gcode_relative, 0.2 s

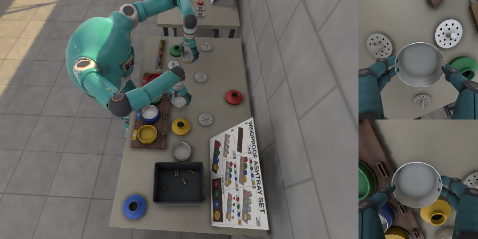R 502 -114 79, 1 7 -100, 100 -2 1, 83, tips 0 -54 146, 12 47 146, -12 47 147. L 462 208 107, 0 0 -100, -91 43 0, 83, tips 0 54 145, 12 -46 146, -12 -46 147. Base. Camera 701 -698 992, -16 45 -88, 95 31 -1

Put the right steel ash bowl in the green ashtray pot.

T1 G91 G1 X-47.7 Y-4.2 Z20.9 A-0.1 B0.0 C18.8 S68.5
T2 G91 G1 X0.0 Y0.0 Z0.0 A0.0 B0.0 C0.0 S68.7
